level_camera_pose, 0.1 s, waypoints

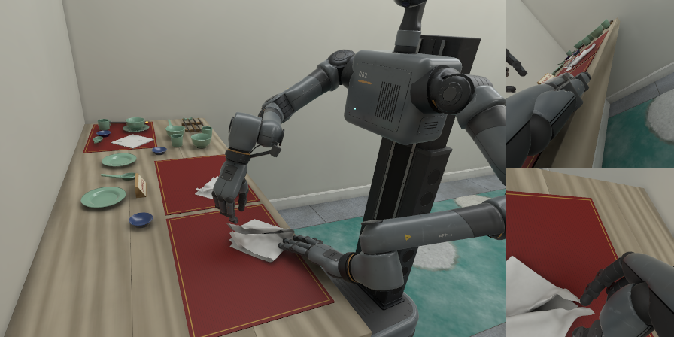R -22 451 692, 14 97 22, -51 26 -82, 14, tips 17 25 123, 25 68 125, 6 44 75, -13 40 67. L 181 579 617, -24 93 27, 61 36 -70, 27, tips 58 -103 74, 33 -142 96, 6 -152 103, -22 -144 97. Base. Camera 1319, 2 42 91, 100 -5 0
R495613423514597522449526418014t500500500i500500500m500500500r500500500 L545645404476593527561536430027t500500500i500500500m500500500r500500500 B500500500

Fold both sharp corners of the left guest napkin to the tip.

R485608433514597522449526418015 L545645404477594525562534430026t500500501m500501499
